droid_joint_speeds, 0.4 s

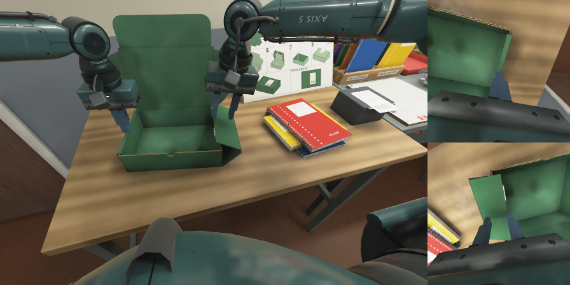R joints 114 38 -108 100 -69 76 -114, 467 -134 114, 4 14 -99, 15 98 15, 34. L joints 114 25 -116 86 113 -77 45, 508 119 86, 1 1 -100, 16 99 1, 0. Torso joints 268. Base. Head -14 46. Camera 106 -19 396, 67 -17 -72, -24 -97 0

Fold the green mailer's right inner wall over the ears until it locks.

[-0.12, 0.58, 0.09, 0.18, 0.20, -0.34, -0.40, 0.40, 0.00, 0.00, 0.00, 0.00, 0.00, 0.00, 0.00, 1.00, 0.001, 0.000, 0.000, 0.000, 0.00, 0.00]
